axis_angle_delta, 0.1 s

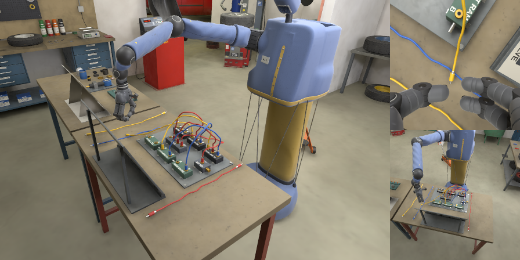R 1016 -266 127, 0 3 -100, 87 49 1, 16, tips 0 -20 159, 15 18 160, -15 18 160. Base. Camera 1511 997 830, -52 -68 -51, -80 60 1

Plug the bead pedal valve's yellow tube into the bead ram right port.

position: -0.5 0.7 -4.7; rotation: 0.80 0.33 -0.50 8.0; gripper: 1.5; thumb: 0.0 0.0 0.0; index: 0.0 0.0 0.0; middle: 0.0 0.0 0.0
base: 0.0 0.0 0.0
